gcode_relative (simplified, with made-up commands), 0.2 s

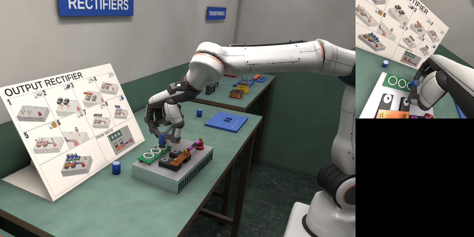R 575 234 86, 0 0 -100, 96 -27 0, 8, tips 25 45 154, 25 85 156, 9 64 89, -15 61 79, -31 60 72. Base. Camera 155 950 476, 43 -83 -36, -87 -48 6

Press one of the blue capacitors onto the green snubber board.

G91 G1 X0.5 Y-0.1 Z-4.2 A0.0 B0.0 C0.0 S0.0
